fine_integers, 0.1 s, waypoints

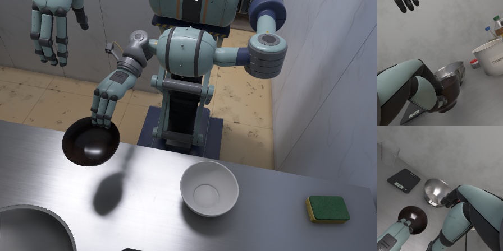R 576 -180 366, 0 0 -100, 100 0 0, 96, tips 15 -12 123, 21 106 124, 4 106 125, -13 107 122. L 596 -153 154, 53 -20 -83, -83 8 -55, 0, tips 17 -40 123, 21 -54 126, 3 -51 124, -12 -54 121. Camera 1010 88 714, -63 -3 -78, -16 98 9
57606,-17976,36644,22207,22202,-44,9600,1492,-1202,12307,2112,10565,12424,394,10634,12532,-1256,10669,12163,59650,-15325,15417,-18088,20837,-7514,0,1652,-3955,12330,2102,-5354,12617,308,-5145,12390,-1212,-5426,12127

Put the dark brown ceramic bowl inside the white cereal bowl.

57616,-17966,36704,22208,22202,-22,9600,1492,-1200,12307,2113,10562,12425,393,10631,12533,-1256,10666,12164,59755,-15122,15653,-18025,20792,-7507,0,1856,-6953,10830,1919,-2959,11419,505,-4463,11949,-1148,-5114,11996
